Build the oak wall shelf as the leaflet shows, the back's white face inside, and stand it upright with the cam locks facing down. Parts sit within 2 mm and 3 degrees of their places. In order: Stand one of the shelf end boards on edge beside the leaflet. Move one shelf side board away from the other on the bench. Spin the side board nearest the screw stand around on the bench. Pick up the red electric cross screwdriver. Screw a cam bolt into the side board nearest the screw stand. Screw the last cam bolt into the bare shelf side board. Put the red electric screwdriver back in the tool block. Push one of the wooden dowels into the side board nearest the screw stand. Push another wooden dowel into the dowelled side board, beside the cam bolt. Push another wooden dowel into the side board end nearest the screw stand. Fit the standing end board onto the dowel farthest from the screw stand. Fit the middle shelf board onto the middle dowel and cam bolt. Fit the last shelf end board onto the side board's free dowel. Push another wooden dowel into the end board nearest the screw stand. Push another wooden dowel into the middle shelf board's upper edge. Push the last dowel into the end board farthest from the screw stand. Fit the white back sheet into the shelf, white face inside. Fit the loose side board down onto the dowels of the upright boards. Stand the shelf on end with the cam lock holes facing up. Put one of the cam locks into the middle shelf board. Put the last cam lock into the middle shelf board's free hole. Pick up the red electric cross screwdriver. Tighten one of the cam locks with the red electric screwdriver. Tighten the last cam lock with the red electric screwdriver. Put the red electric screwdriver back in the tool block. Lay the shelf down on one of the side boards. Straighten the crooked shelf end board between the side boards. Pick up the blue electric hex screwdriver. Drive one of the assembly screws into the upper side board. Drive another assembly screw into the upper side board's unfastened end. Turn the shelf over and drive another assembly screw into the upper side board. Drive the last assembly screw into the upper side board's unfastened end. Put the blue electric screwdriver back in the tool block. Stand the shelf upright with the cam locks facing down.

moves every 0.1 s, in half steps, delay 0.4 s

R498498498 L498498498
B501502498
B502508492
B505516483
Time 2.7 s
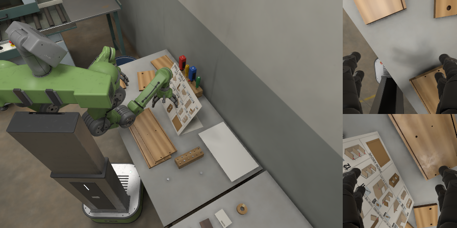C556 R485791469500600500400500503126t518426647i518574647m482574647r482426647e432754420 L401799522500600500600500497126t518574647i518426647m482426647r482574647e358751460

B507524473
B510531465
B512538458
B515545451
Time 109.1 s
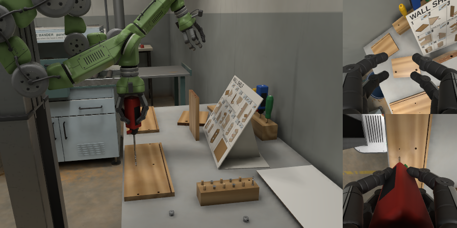C518 R466584498500600499599500513021t519482644i518519645m482517645r482483645e397542469 L531534615547587514465534413039t518528647i518472647m482473647r482528647e442525587

R496504517i503451462m503455469r503544469
R496506523i503451462m503455469r503544469
R496506523501498497500i503451462m503455469r503544469
R495506521i503451462m503455469r503544469
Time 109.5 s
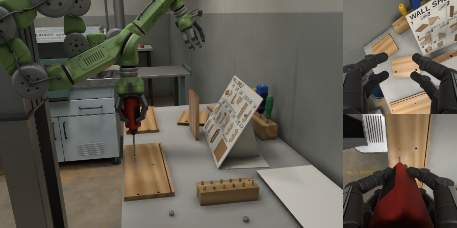C518 R465584498500600498599500513021t519482644i518519645m482517645r482483645e397543469 L531534615547587515465534413039t518528647i518472647m482473647r482528647e442525587

R493506522i503451462m503455469r503544469
R495502515i503451462m503455469r503544469
Ri503451462m503455469r503544469
Ri503451462m503455469r503544469e506508504
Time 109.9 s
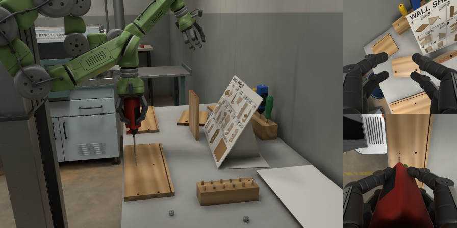C518 R465586502501600498599499514021t519482644i518519645m482517645r482483645e398543468 L531534615547587515465534413039t518528647i518472647m482473647r482528647e442525587

Ri503451462m503455469r503544469
Ri503451462m503455469r503544469
Ri503451462m503455469r503544469
Ri503451462m503455469r503544469
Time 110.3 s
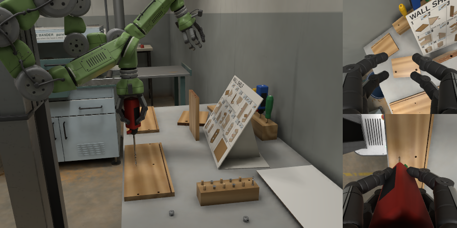C518 R464587505501600499599499514021t519482644i518519645m482517645r482483645e400544467 L531534615547587515465534413039t518528647i518472647m482473647r482528647e442525587

R499498498i503451462m503455469r503544469
R499500498i503451462m503455469r503544469
Ri503451462m503455469r503544469
Ri503451462m503455469r504544469
Ri503451462m503455469r504544469
Ri503451462m504455469r504544469
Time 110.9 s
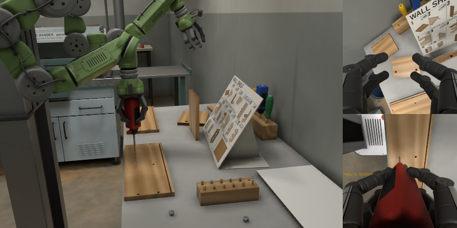C518 R464587505501600499599499514021t519482644i518519645m482517645r482483645e400544467 L531534615547587515465534413039t518528647i518472647m482473647r482528647e442525587

Ri503451462m504455469r504544469
R497500499498502501500i503451462m504455469r504544470
R498504501i503451462m504455469r504544470
R498506501i503451462m504455469r504544469
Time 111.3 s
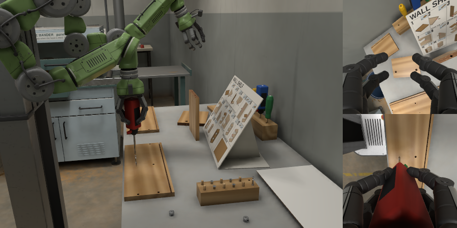C518 R464587505501600499599499514021t519482644i518519645m482517645r482483645e400544467 L531534615547587515465534413039t518528647i518472647m482473647r482528647e442525587

R497506499i503451462m504455469r504544469
R497506499i503451462m504455469r504544470
R498506501i503451462m504455469r504544470
Ri503451462m504455469r504544470
Ri503451462m504455469r504544470
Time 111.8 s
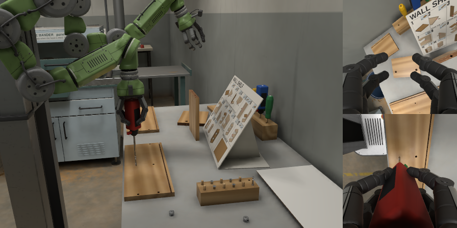C518 R464588505501600498599499513021t519482644i518519645m482517645r482483645e400545467 L531534615547587515465534413039t518528647i518472647m482473647r482528647e442525587

Ri503451462m504455469r504544470
Ri503451462m504455469r504544470
Ri503451462m504455469r504544470
Ri503451462m504455469r504544470
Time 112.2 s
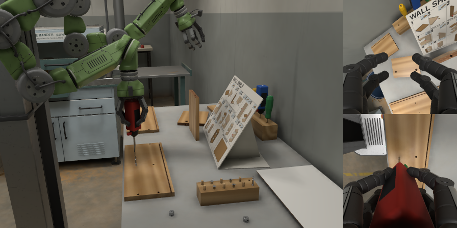C518 R464589505501600498599499513021t519482644i518519645m482517645r482483645e400545467 L531534615547587515465534413039t518528647i518472647m482473647r482528647e442525587

Rt498533480i503451462m504455469r504544470
R497506499i503451462m504455469r504544470
Ri503451462m504455469r504544470
Ri503451462m504455469r504544470
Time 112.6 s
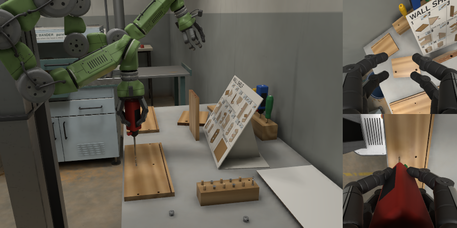C518 R465589505501600498599499514021t519482644i518519645m482517645r482483645e400545467 L531534615547587514465534413039t518528647i518472647m482473647r482528647e442525587

Ri503451462m504455469r504544470
Ri503451462m504455469r504544470
R496506500i503451462m504455469r504544470
Ri503451462m504455469r504544470
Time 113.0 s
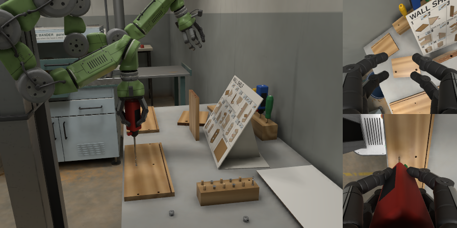C518 R465589505501600498599499514021t518482644i518519645m482517645r482483645e400545468 L531534615547587514465534413039t518528647i518472647m482473647r482528647e442525587

Ri503451462m504455469r504544470
Ri503451462m504455469r504544470
R497508499i503451462m504455469r504544470
R497510499i503451462m504455469r504544470
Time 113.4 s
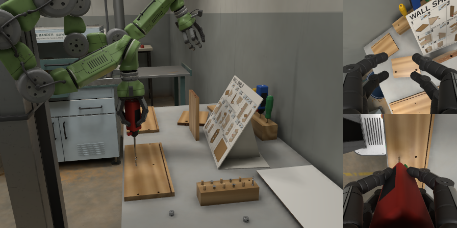C518 R465589505501600498599499514021t518482644i518519645m482517645r482483645e400545467 L531534615547587514465534413039t518528647i518472647m482473647r482528647e442525587

R496514500i503451462m504455469r504544470
R496516500i503451462m504455469r504544470
R495518498i503451462m504455469r504544470
R497518497t500533480i500452466m500454467r500545467
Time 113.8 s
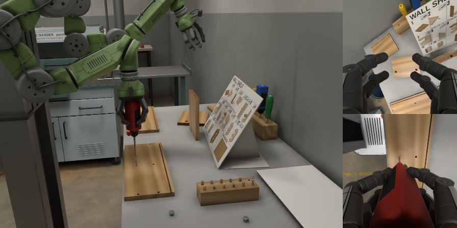C518 R465589505501600498599499514021t518482644i518519645m482517645r482483645e400545467 L531534615547587514465534413039t518528647i518472647m482473647r482528647e442525587

R497518497
hold
R495518498
hold
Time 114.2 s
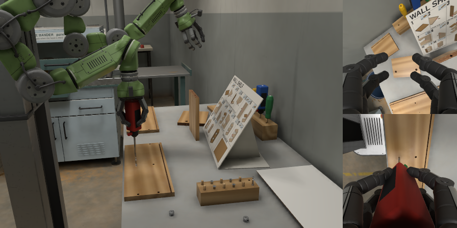C518 R465589505502600498599499514021t518482644i518519645m482517645r482483644e400545468 L531534615547587514465534413039t518528647i518472647m482473647r482528647e442525587

hold
hold
hold
R497516497
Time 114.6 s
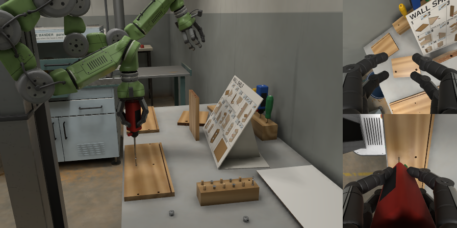C518 R465590505502600498599499514020t520483644i518519645m482517645r482484644e400546467 L531534615547587514465534413039t518528647i518472647m482473647r482528647e442525587

hold
hold
hold
hold
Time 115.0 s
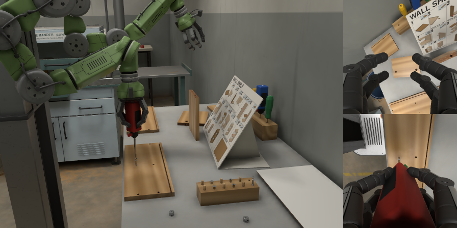C518 R465590505502600498599499514020t520483644i518519645m482517645r482484644e400546467 L531534615547587514465534413039t518528647i518472647m482473647r482528647e442525587

R495514498
hold
R495514498
hold
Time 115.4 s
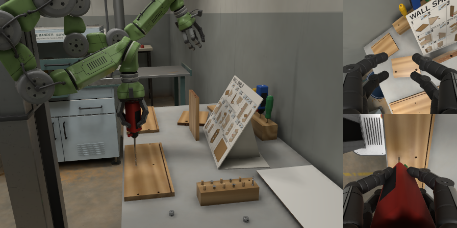C518 R465590505502600498599499514020t520483644i518519645m482517645r482484644e400546467 L531534615547587514465534413039t518528647i518472647m482473647r482528647e442525587

R496516500
hold
hold
R497516497
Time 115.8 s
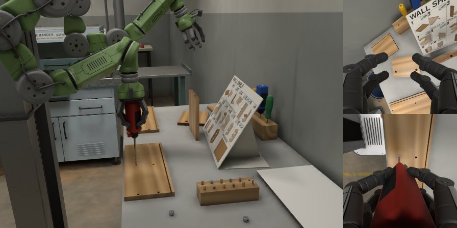C518 R465591505502600498599499514020t520483644i518519645m482517645r482484644e400546467 L531534615547587514465534413039t518528647i518472647m482473647r482528647e442525587

hold
hold
R495516498
hold
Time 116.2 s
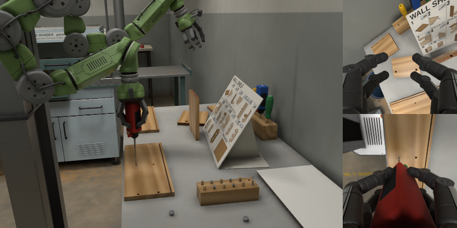C518 R465591505502600498599498514020t520483644i518519645m482517645r482484644e400546467 L531534615547587514465534413039t518528647i518472647m482473647r482528647e442525587

R495516498
hold
R495518498
hold
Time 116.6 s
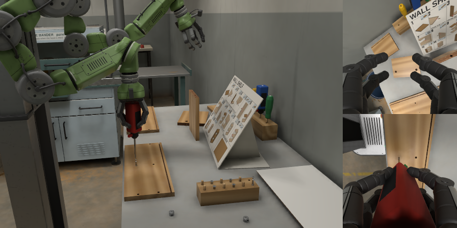C518 R465591505502600498599499515020t520483644i518519645m482517645r482484644e400546467 L531534615547587514465534413039t518528647i518472647m482473647r482528647e442525587

hold
R497520497
hold
R495520498
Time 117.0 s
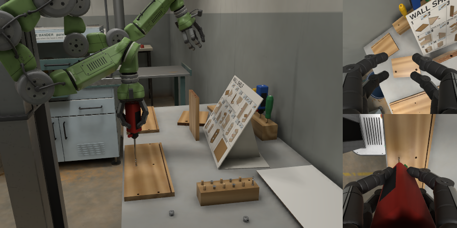C518 R465591505502600498599498515020t520483644i518519645m482517645r482484644e400546467 L531534615547587514465534413039t518528647i518472647m482473647r482528647e442525587

hold
R495522498
hold
hold
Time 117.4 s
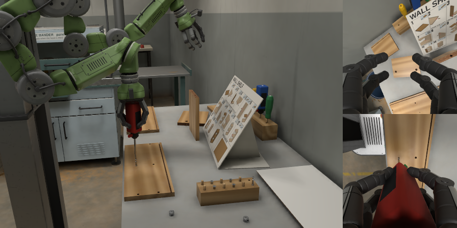C518 R465591505502600498599498515020t520483644i518519645m482517645r482484644e400546467 L531534615547587514465534413039t518528647i518472647m482473647r482528647e442525587

R495524498
hold
hold
hold
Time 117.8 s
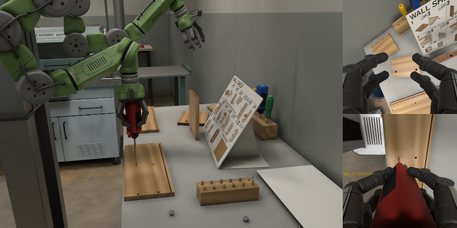C518 R465591505502600498599498515020t520483644i518519645m482517645r482484644e400546467 L531534615547587514465534413039t518528647i518472647m482473647r482528647e442525587

hold
hold
R494526496
hold
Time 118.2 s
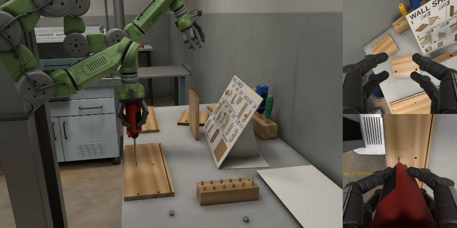C518 R465591505502600498599498516020t520483644i518519645m482517645r482484644e400546467 L531534615547587514465534413039t518528647i518472647m482473647r482528647e442525587

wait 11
R497528497
R497530497
Re492518497
hold
hold
hold
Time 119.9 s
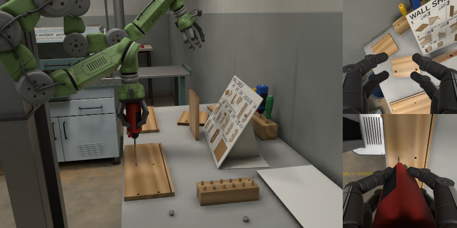C518 R465591505502600498599498516020t520483644i518519645m482517645r482484644e400547467 L530534615547587514465534413039t518528647i518472647m482473647r482528647e442525587

hold
R494514496
R494502496
R497500497
hold
R495500498
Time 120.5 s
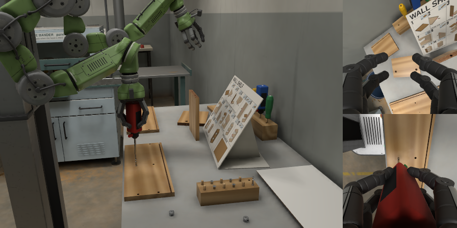C518 R465591505502600498599498516020t520483644i518519645m482517645r482484644e400547468 L530534615547587514465534413039t518528647i518472647m482473647r482528647e442525587

R496500500500500500500
R496500500500494500500
R497500499500490500500
R497500499500492500500
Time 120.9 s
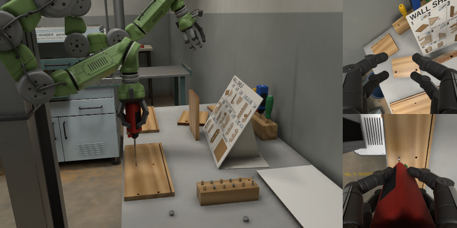C518 R465591505501600498599499514020t520483644i518519645m482517645r482484644e400546467 L531534615547587514465534413039t518528647i518472647m482473647r482528647e442525587

hold
hold
R498480501
R500464500
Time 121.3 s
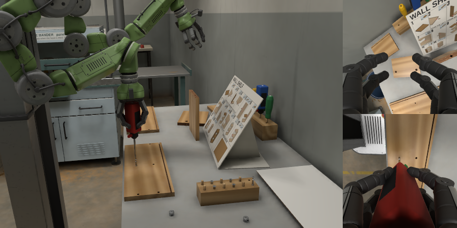C518 R464591505502600498598498519020t520483644i518519645m482517645r482484644e399547467 L531534615547587514465534413039t518528647i518472647m482473647r482528647e442525587

R510468503494502502500e524486512
R522484507485502501500
R543494512477504500500
R561500513470506501500
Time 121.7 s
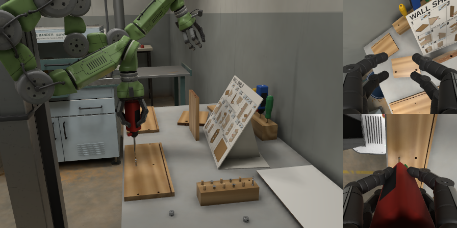C518 R465588505502600498598498520020t520483644i518519645m482517645r482484644e400546467 L531534615547587515465534413039t518528647i518472647m482473647r482528647e442525587

R566500509472506500500
R561498503478504500500
R557496498485504499500
R560496490487504499500
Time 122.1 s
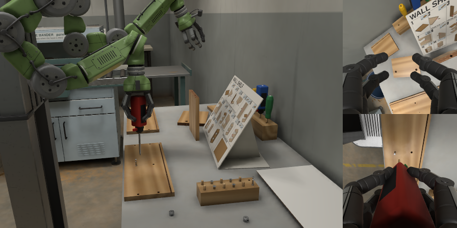C518 R471586506500599485598502517020t520483644i518519645m482517645r482484644e408543471 L531534615547587515465534413039t518528647i518472647m482473647r482528647e442525587

R574496481489502498500
R587496471490502497500e563496530
R577494473493502498500e555490522
R561494475e541490512
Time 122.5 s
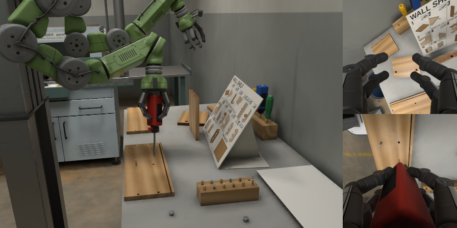C518 R485586506499595470599505513020t520483644i518519645m482517645r482484644e422540481 L531534615547587515465534413039t518528647i518472647m482473647r482528647e442525587

R555494471e537488507 Le500502500
R559492465501502497500e542486503
R572488453e552492502
R583486443e561494498
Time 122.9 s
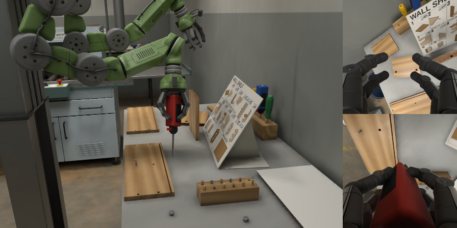C518 R502585501498593463599507511020t520483644i518519645m482517645r482484644e435539488 L531534615547587515465534413039t518528647i518472647m482473647r482528647e442524587

R579484442503500497500e559498493 Le504500500
R567484447505500496500
R551486453505500496500
R540486459506500498500
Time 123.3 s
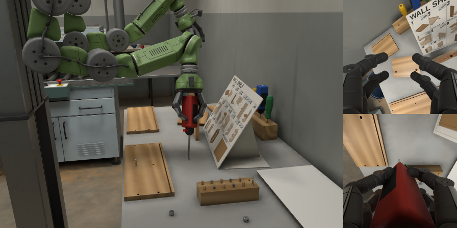C518 R516584493498593464599506509020t520483644i518519645m482517645r482484644e444536489 L531534615547587514465534413039t518528647i518472647m482473647r482528647e442525587

R547486450507498497500
R563484434512498498500
R569484423516498496500
R566486421518498496500
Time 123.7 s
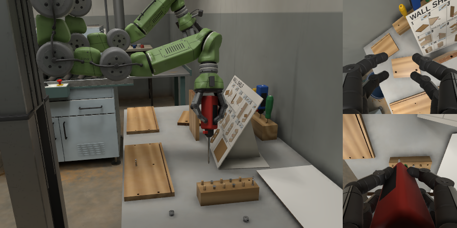C518 R530581483498594466599505509020t520483644i518519645m482517645r482484644e455535487 L531534615547587514465534413039t518528647i518472647m482473647r482528647e442525587

R552488433516498496500
R536490448512498498500
R534490449514498497500
R539490440518498497500
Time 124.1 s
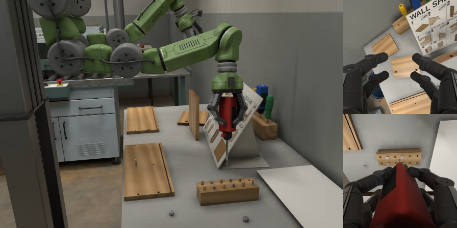C518 R543579469499597475599504510020t520483644i518519645m482517645r482484644e466531482 L531534615547587514465534413039t518528647i518472647m482473647r482528647e442525587

R544492434520498497500
R542494437520496497500
R525494458514498497500
hold
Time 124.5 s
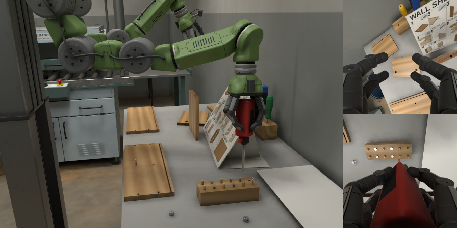C518 R553578457500599487599502512020t520483644i518519645m482517645r482484644e475527474 L531534615547587515465534413039t518528647i518472647m482473647r482528647e442525587

R496496501
hold
hold
hold
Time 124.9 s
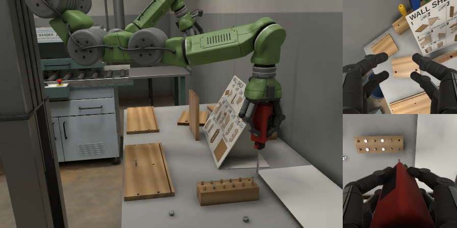C518 R560578446501600499599500513020t520483644i518519645m482517645r482484644e484520464 L531534614547587515465534413039t518528647i518472647m482473647r482528647e442525587

hold
R497502510
R494506519
R492508524
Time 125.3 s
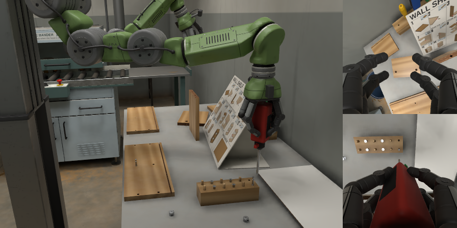C518 R560577447501600498599499513020t520483644i518519645m482517645r482484644e484520464 L531534615547587515465534413039t518528647i518472647m482473647r482528647e442525587

R492506524
R492508524
R493508522501498497500
R495504515
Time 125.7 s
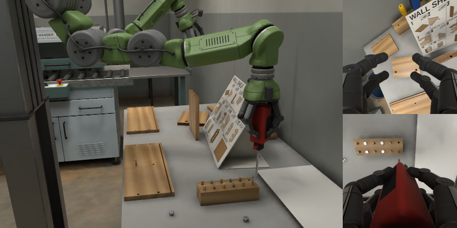C518 R560579449501600498599499513020t520483644i518519645m482517645r482484644e483521465 L531534614547587515465534413039t518528647i518472647m482473647r482528647e442525587

R496500506500500500500
hold
hold
hold
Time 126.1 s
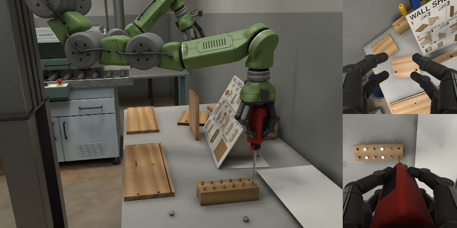C518 R559582454502600499599498514020t520483644i518519645m482517645r482484644e481523467 L531534615547587515465534413039t518528647i518472647m482473647r482528647e442525587

hold
R496494501
R497494503
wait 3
R497498499
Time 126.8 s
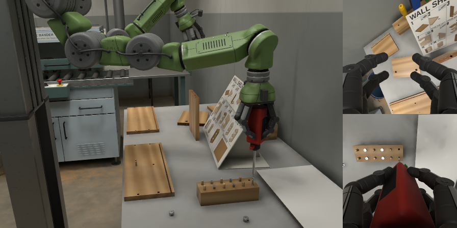C518 R559582454502600498599498514020t520483644i518519645m482517645r482484644e481524467 L531534615547587515465534413039t518528647i518472647m482473647r482528647e442525587

R497502499
R496502500
R496502500
R496502501
R496504501
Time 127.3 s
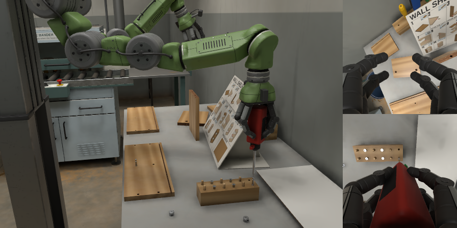C518 R559582454502600498599498514020t520483644i518519645m482517645r482484644e481523468 L531534615547587515465534413039t518528647i518472647m482473647r482528647e442525587

R496506501502500499500
hold
hold
hold
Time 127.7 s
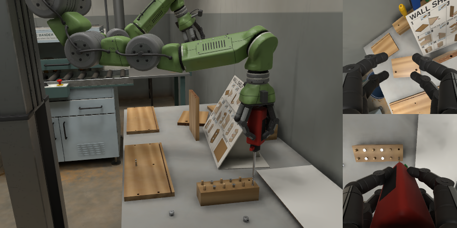C518 R559583454502600498599498514020t520483644i518519645m482517645r482484644e481524467 L531534615547587515465534413039t518528647i518472647m482473647r482528647e442525587

hold
R496482500
R496464500
R499450498
